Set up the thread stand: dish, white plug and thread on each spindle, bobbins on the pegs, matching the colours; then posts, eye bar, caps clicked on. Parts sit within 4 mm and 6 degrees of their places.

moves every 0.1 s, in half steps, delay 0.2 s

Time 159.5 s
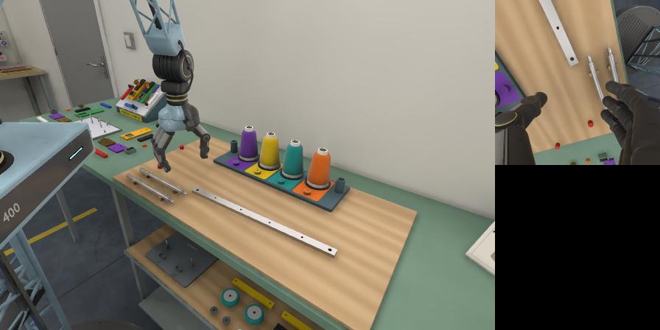C529 R449604445499600502414500449100t500433676i530557678m500556678r470557678e433431396

R421540448500460500500t500510500i500488500m500488500r500489500
R440536460500468500500t500511500i500488500m500488500r500488500
R460530473498480501500t500510500i500489500m500488500r500488500
R483518487498492501500t500510500i500489500m500488500r500488500
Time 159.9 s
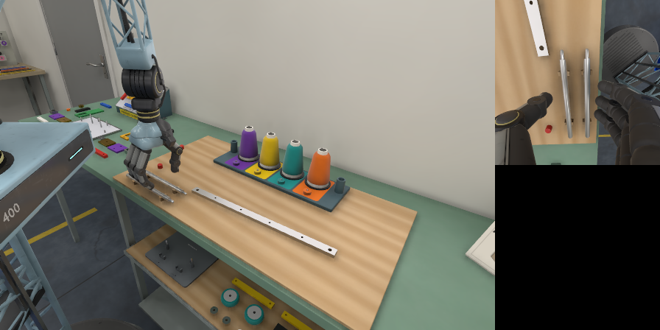C529 R432612434499600501433500425075t500443676i530542678m500542678r470543678e428431402

Rt500511500i500488500m500489500r500488500
R499498498500500500500t500512500i500488500m500490500r500489500
Rt500512500i500495500m500495500r500495500
Rt500512500i500496500m500496500r500496500
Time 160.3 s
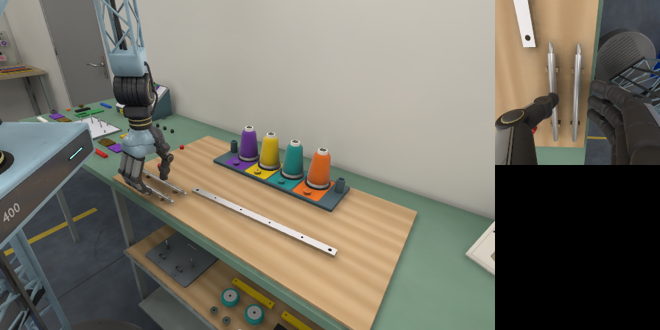C529 R429615432499600501438500421049t500456676i530529678m500528678r470529678e426433408

Rt500512500
Rt500505500i500499500m500499500r500499500
Rt500502499i500497499m500498499r500497499
Rt500501500i500499500m500499500r500499500
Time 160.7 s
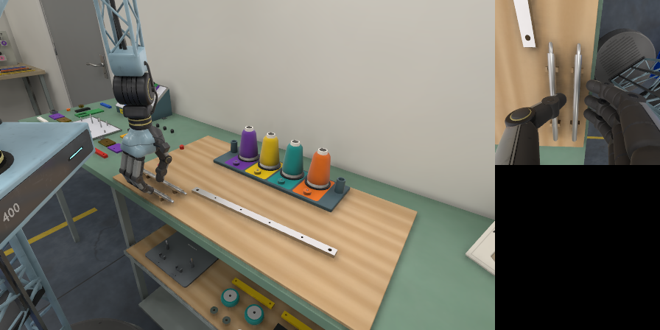C529 R429615431499600501438500421031t500469676i530523678m500523678r470524678e426433408

Rt500505500m500500501
Rt500504500m500501500
Rt500501500
Rt500502499i500499499m500499499r500498499
Rt500501500i500500501m500500501r500500499
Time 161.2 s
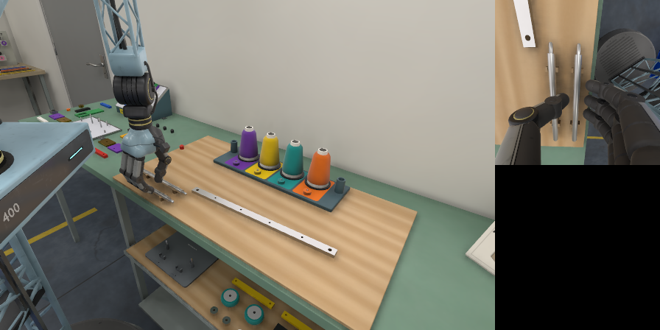C529 R429615431499600501438500421027t500473676i530522678m500523678r470523678e426433408

Ri500499500m500500501r500499500
Rt500502500m500499500
Rr500499500
Rt500501500i500501500m500500499r500501500
R500502500m500501500
R501516502
R501530502499498498500i500498500m500499500r500499500
R501534502t500504500i500495500m500495500r500496500
R500526500
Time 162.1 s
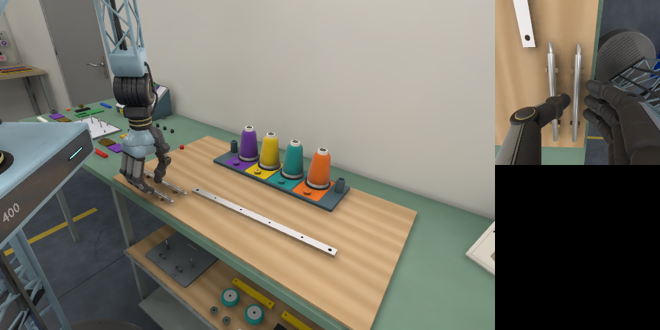C529 R429616432499600501438500421024t500475675i530522678m500522678r470522678e426434409

R501514497i500495500m500495500r500496500
Rt500504500r500496500
Rt500504500m500498500
Rt500507498i500496499m500496499r500496499
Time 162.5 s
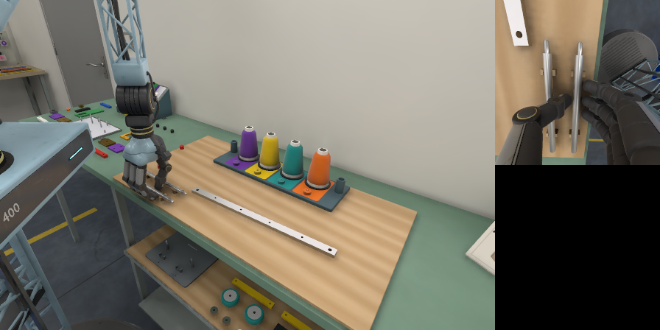C529 R429622432500600500439500421016t500478675i530518678m500518678r470519678e425438417

Rt500515494i500492497m500492497r500493497
Rt500521490i500488495m500488495r500489495
Rr500490496
Rt500520491i500488496m500488496
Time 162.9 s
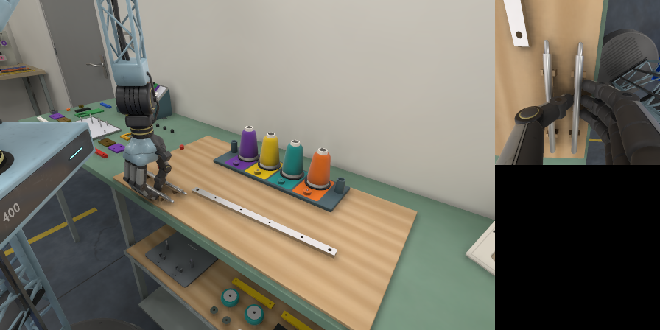C529 R429622432500600500439500421010t500482675i530515678m500515678r470515677e425438417

Rr500490497
hold
R502496499r500490496
R513476502498498497500
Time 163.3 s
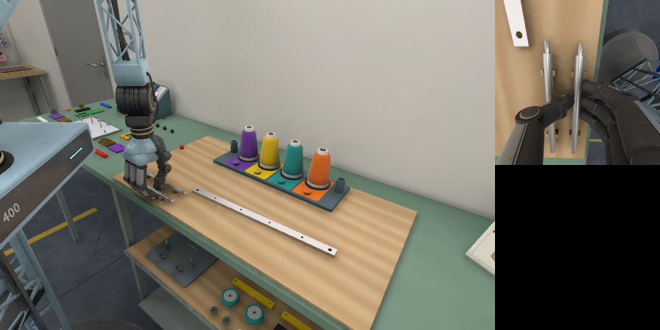C529 R429622432500600500439500421008t500483674i530514678m500514677r470514677e425438417

R529452501496496493500
R556440503489494486500e468460456
R581442502485492479500
R593450506483490476500
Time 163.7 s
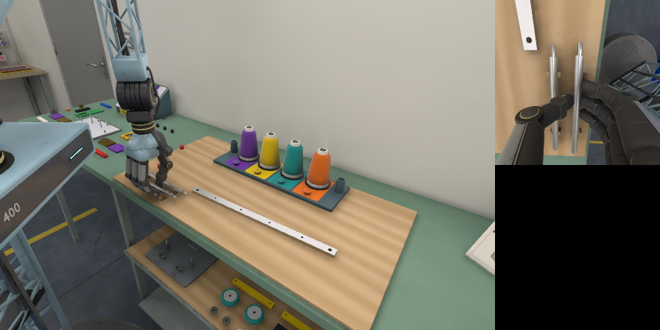C529 R432617432502600499440500420008t500483674i530514678m500514678r470514677e423434412

R599454505480490472500
R603456502482490471500
R601458504481488469500
R603458502483488468500e458508535
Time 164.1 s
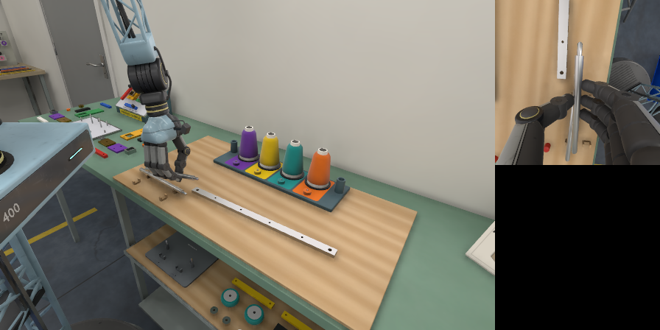C529 R450607432518598488445500417008t500483674i530514678m500514678r470514677e416430410

R603458502483490468500e460512539
R601456504483490468500e465514538
R602458501484490467500
R603458502484488467500
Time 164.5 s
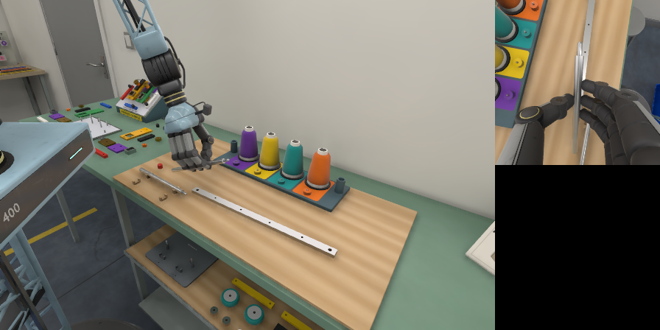C529 R472598432538590479452500413008t500483674i530514678m500514678r470514677e409431415

R601458504487488468500
R601458504487488468500
R602458501486488466500e480536555
R602460501486488466500e482540558
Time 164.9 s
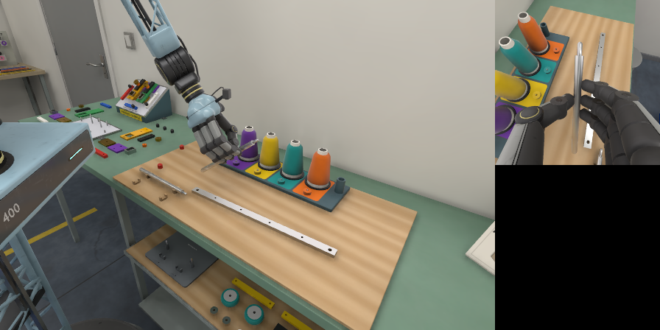C529 R493589432557578473458500409008t500483674i530514678m500514678r470514677e405434421

R603458502488488465500e488544557
R602460501489488467500e496546554
R602460501489488467500
R602460501491488466500
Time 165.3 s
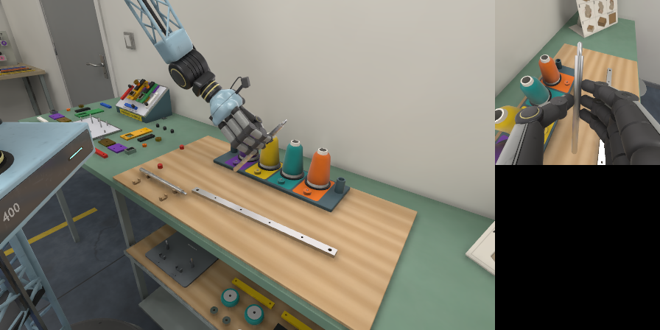C529 R514580432575561472465500406008t500483674i530514678m500514678r470514677e403441431

R602460501491488466500
R603460500491488466500
R603460500492488465500
R603460500493488466500
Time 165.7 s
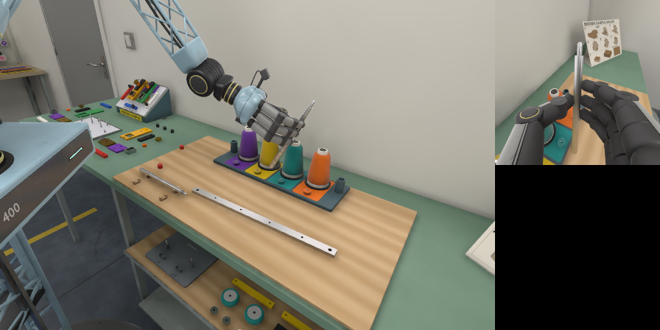C529 R535571432588541475473500404008t500483674i530514678m500514678r470514677e406450440

R602464498493488466500
R600478499493488466500
R594504501496488470500
R568542500498492478500
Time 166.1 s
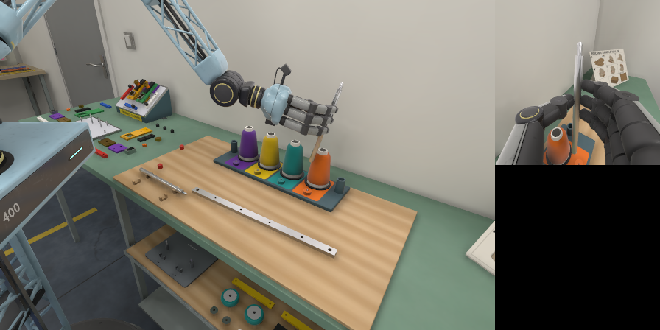C529 R557562432596518480480500402008t500483674i530514678m500514678r470514677e416461446

R538572497499494487500
R513572499
R504554500
R500528500
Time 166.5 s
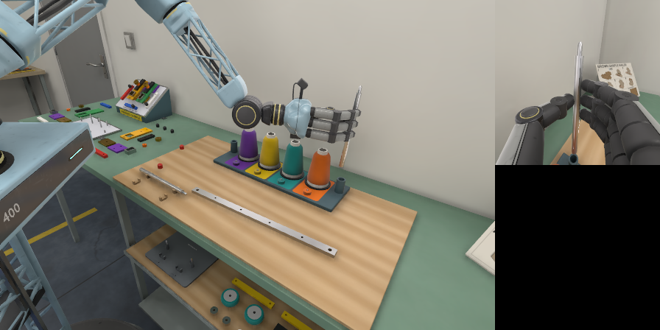C529 R571569433599502485485500401008t500483674i530514678m500514678r470514677e428479453

R499512498499500498500
hold
R499500498500500500500
R499498498
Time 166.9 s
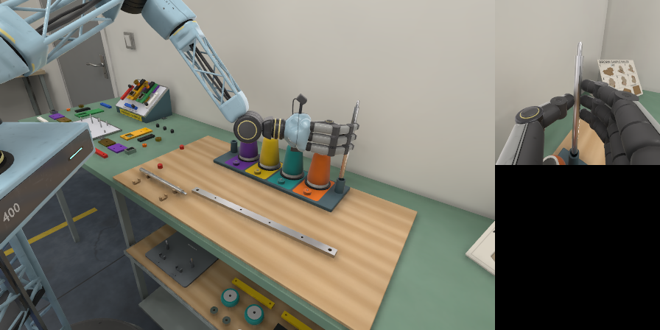C529 R572576433599501486486500401008t500483674i530514678m500514678r470514677e431486455

hold
R501498497t500519492i500488495m500488495
hold
hold
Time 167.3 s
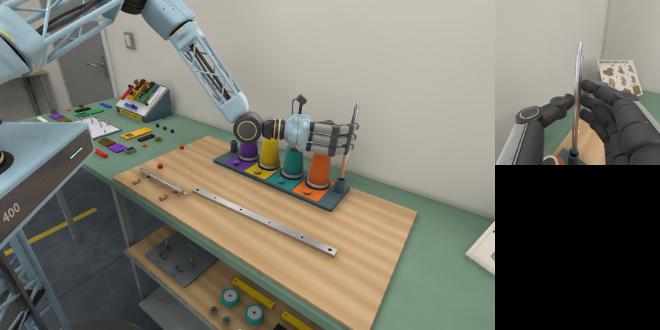C529 R572576433599501486486500401008t500483674i530514678m500514678r470514677e431486455

hold
R500510500
R499522503502498499500
R499528503
R500528500
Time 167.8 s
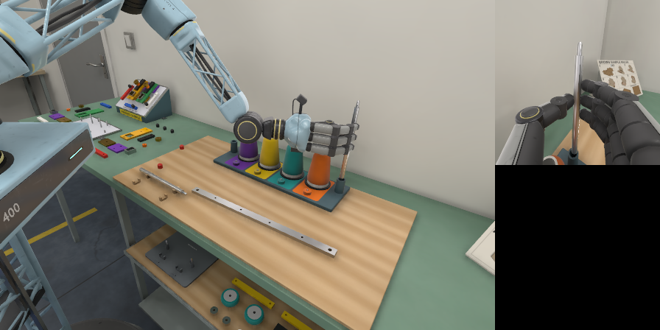C529 R572576432599501486486500401008t500483675i530514678m500514678r470514677e431487455

R500534500
R500542500
R500538500
R499526498t500514494i500491496m500491496r500492497
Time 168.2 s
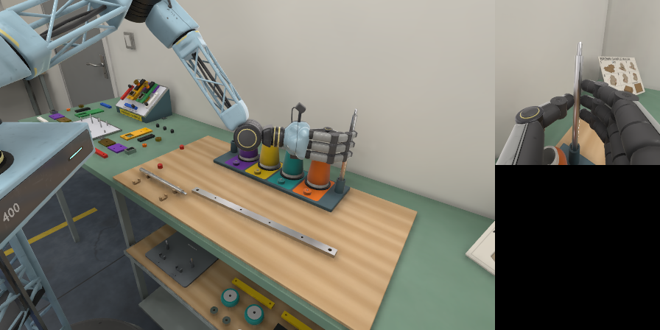C529 R572583433599501487487501401008t500483675i530514678m500514678r470514677e433492457

R499514498t500505498i500497499m500497499r500497499
Rt500499500i500501500m500501500r500501500
hold
Ri500501500m500501500r500501500
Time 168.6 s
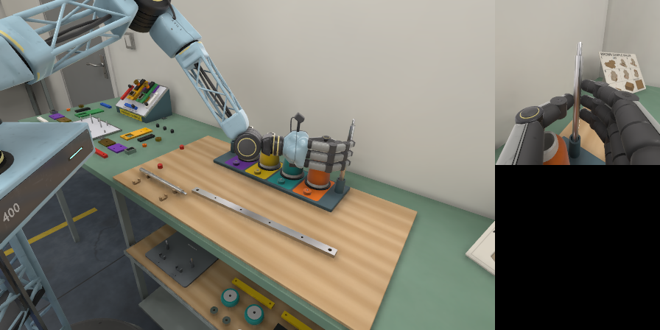C529 R572589433599500487487501401009t500482675i530514678m500514678r470515677e434497458

Rt500499500i500501500m500501500r500501500
Rt500497500i500503500m500503500r500503500
Rt500492500i500508500m500508500r500507500
Rr500507500
Rt500495501
Rt500498501
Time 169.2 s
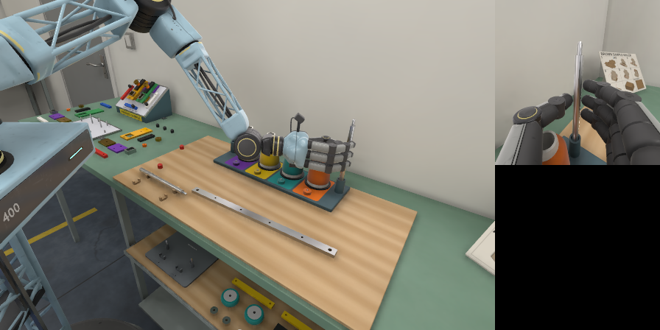C529 R572589433599501487487501401018t500478675i530519678m500519678r470519678e434497458

hold
hold
hold
hold
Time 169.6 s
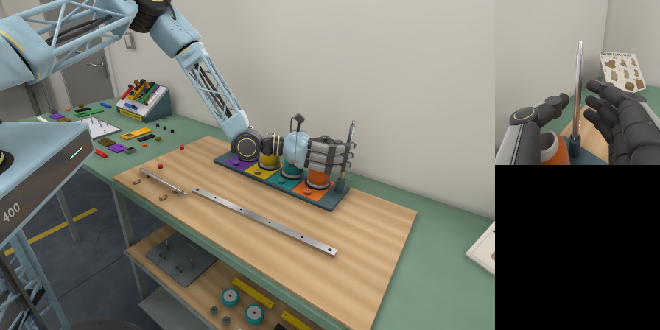C529 R572589433599501487487501401028t500473676i530524678m500524678r470524678e434497458

hold
R476486503t500502500i500498500m500498500r500499500
R454474505t500503499m500499500
R443468507t500507498i500496499m500496499r500497499
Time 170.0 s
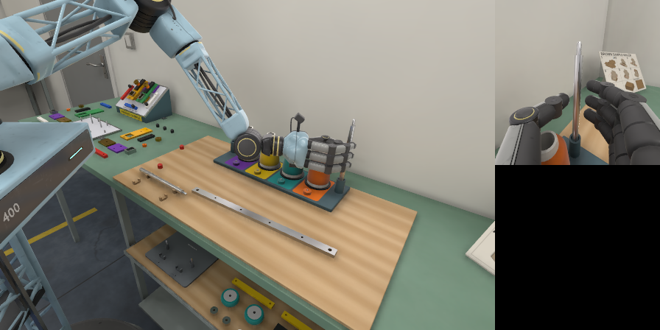C529 R572589433599501487487501401028t500473676i530524678m500524678r470524678e434497458

R453474503t500501500i500499500m500499500r500501500
R463486504499502503500i500501500r500500501
R462496503501504509500r500500501
R443508502503508520500i500501500
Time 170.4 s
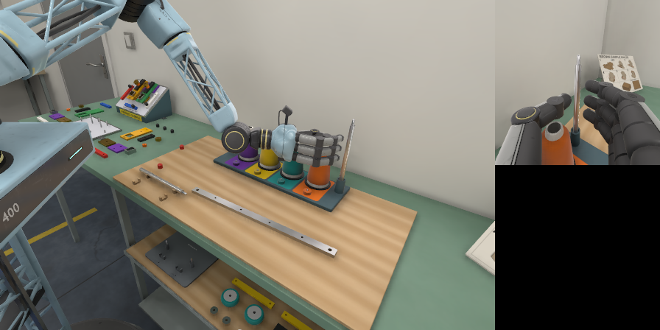C529 R562584434599501487487501401021t500477675i530521678m500522678r470522677e427491459

R420514504505512527500
R401518507508512535500
R395520506507514538500e455406462
R395522506508514540500
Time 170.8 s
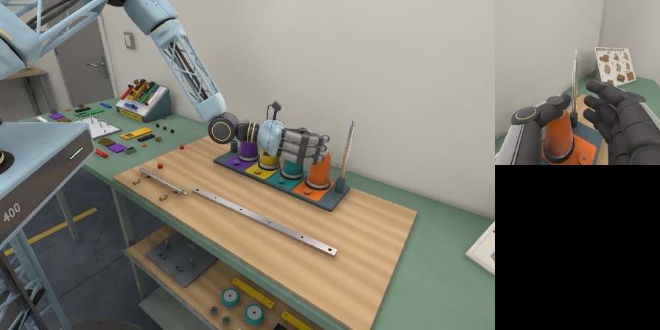C529 R550585435598513483482501402023t500476676i530523678m500522678r470523678e419480457

R395522506508514540500
R394522507511514540500
R394522507511514540500
R395524506512514539500
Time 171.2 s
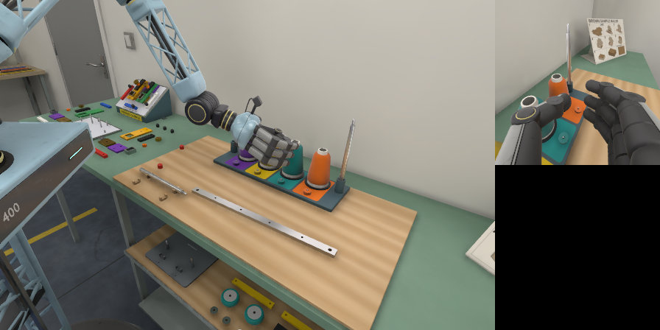C529 R529590436589539476474500404023t500476676i530523678m500522678r470523678e410463449

R395524506512514539500
R395524506515514540500
R397522505515514540500
R397522505515514540500
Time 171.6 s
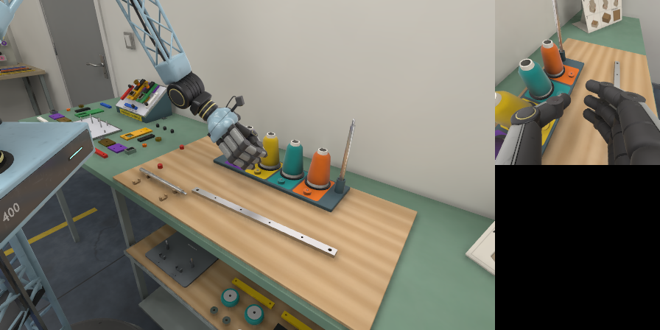C529 R507595437573562473465500406023t500476676i530523678m500522678r470523678e407449439

R397524505517514539500
R396524503519514538500
R396524503519514538500
R398526502519514538500
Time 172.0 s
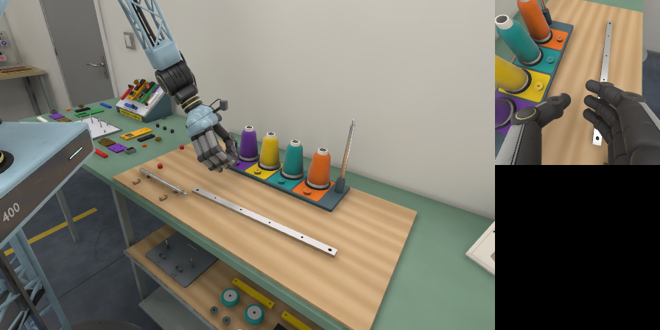C529 R485600439552582475456500410023t500476676i530523678m500522678r470523678e410439426

R399526504519514538500
R399526504520514537500
R398528502522514536500e550492455
R402530502521514534500
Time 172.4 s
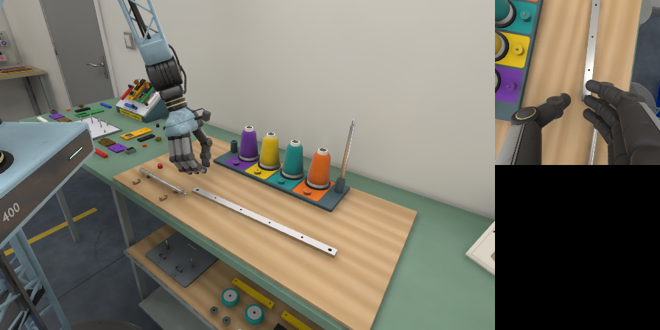C529 R463606440529594483448500415023t500476676i530523678m500522678r470523678e417434415

R409530502520512532500
R433528502517508524500
R458526500512506516500
R479518501
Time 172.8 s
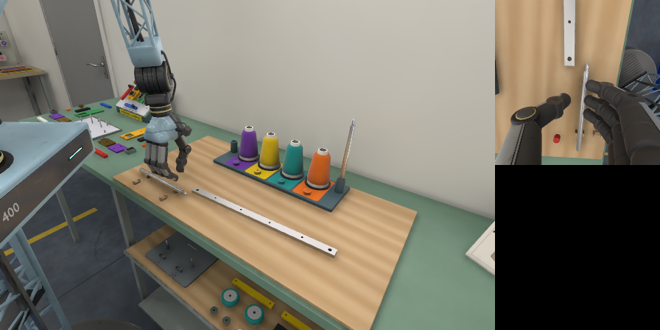C529 R443612441506600495440500420023t500476676i530523678m500522678r470523678e426433409

R494508501
hold
hold
R500516500501500502500
